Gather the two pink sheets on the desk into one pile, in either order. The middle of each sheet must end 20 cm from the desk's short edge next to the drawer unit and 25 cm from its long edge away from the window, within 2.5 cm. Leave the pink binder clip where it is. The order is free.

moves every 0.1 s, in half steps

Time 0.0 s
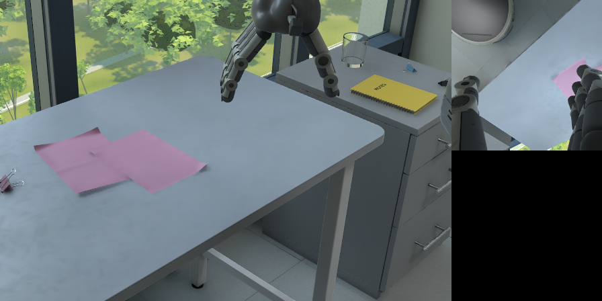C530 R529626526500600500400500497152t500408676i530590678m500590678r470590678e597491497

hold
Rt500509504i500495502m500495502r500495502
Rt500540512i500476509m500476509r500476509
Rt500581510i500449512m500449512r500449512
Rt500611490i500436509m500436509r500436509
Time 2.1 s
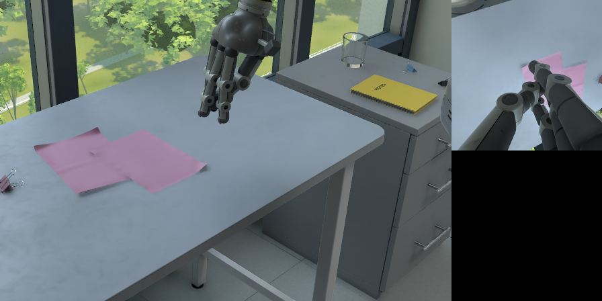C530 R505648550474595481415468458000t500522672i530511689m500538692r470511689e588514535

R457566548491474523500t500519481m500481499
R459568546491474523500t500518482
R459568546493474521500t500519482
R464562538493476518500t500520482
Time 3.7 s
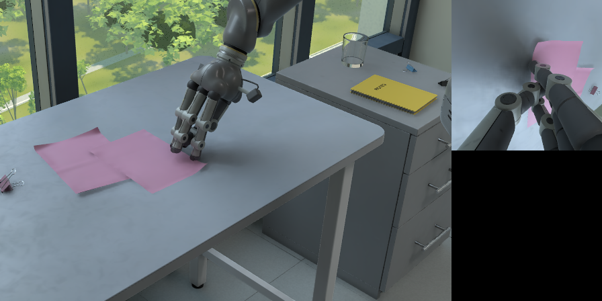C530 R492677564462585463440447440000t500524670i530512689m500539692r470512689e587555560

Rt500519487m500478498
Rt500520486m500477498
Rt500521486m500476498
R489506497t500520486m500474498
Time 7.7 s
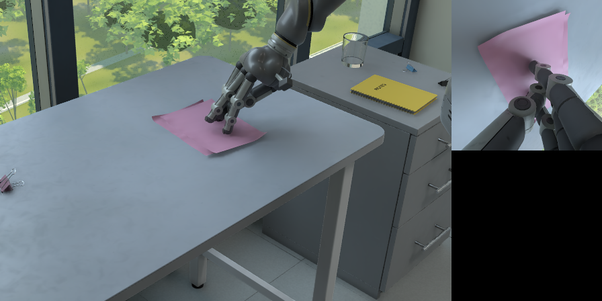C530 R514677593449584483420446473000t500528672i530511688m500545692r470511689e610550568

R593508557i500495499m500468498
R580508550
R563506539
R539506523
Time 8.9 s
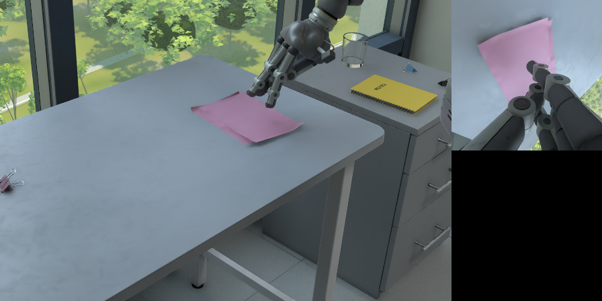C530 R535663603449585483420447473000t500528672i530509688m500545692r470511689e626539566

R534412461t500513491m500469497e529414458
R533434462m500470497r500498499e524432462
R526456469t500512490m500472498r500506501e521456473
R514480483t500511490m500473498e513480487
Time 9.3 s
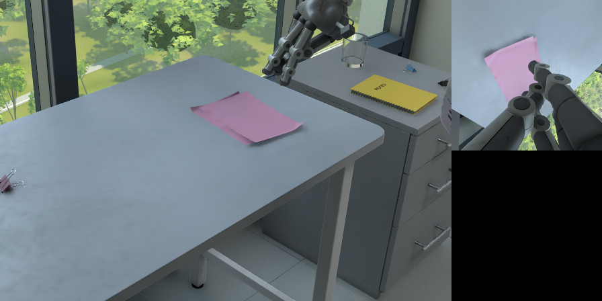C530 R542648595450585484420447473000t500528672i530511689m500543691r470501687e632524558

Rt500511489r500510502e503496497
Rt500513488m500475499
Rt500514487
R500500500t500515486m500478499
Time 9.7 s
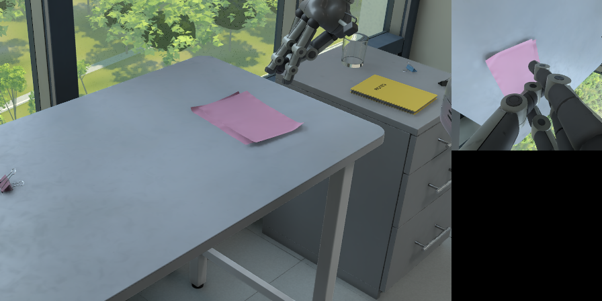C530 R542647594450585483420447473000t500524672i530511689m500542692r470503687e632523558

Rt500517485m500476499
Rt500515487m500477498
Rt500516486m500478498
Rt500517486m500479497
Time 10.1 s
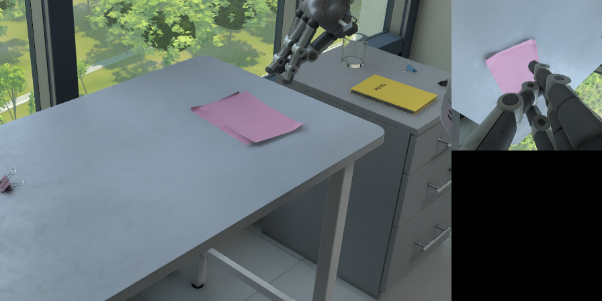C530 R542648594450585483420447473000t500521674i530511689m500540692r470503687e632523558

Rt500517486m500488498
Rt500517485m500482497
Rt500513488
Rt500515487m500479498
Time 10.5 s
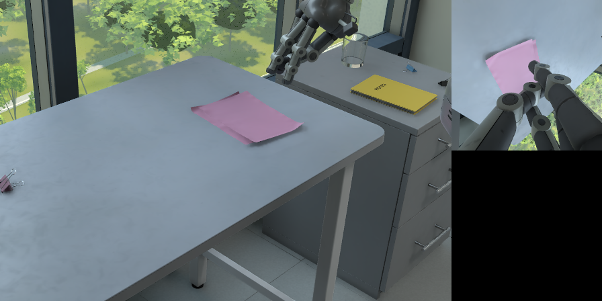C530 R542648594450585483420447473000t500525670i530511689m500538691r470503687e632523558

Rt500514487m500481499
Rt500516486m500479498
Rt500514487m500481499
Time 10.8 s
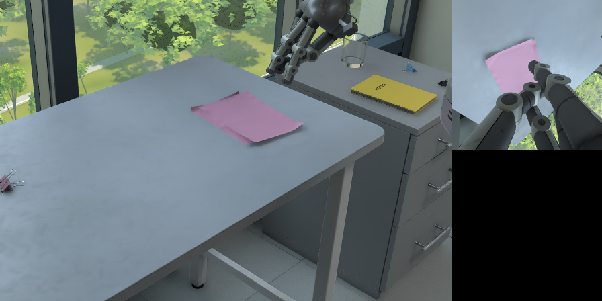C530 R542648594450585483420447473000t500525670i530511689m500539691r470503687e632523558

Rm500480499
Rt500515486
Rt500513488m500481500
Rt500514487m500481499
Rt500516486m500482499
Rt500519483m500481498
Rt500515488m500484498
Rt500517487m500483498
Rm500482497
Rt500513489m500481498
Rm500479498
Rt500514488m500478498
Rt500517485m500481499
Rt500512488m500479499
Rt500514486m500481499
Rt500514487
Rt500516487
Rt500513489m500481498
done
